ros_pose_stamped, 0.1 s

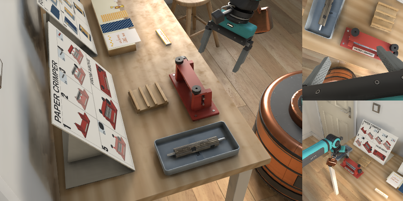R 635 -5 189, 35 0 -94, 42 -89 15, 104. Camera 1067 576 765, -24 -65 -72, -91 42 -7
pose: {position: {x: 0.6350, y: -0.0052, z: 0.1891}, orientation: {x: 0.958, y: 0.226, z: 0.172, w: 0.040}}
gripper: {position: 0.1039}

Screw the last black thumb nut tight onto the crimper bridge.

pose: {position: {x: 0.5891, y: -0.0048, z: 0.2084}, orientation: {x: 0.931, y: 0.220, z: 0.284, w: 0.069}}
gripper: {position: 0.1099}
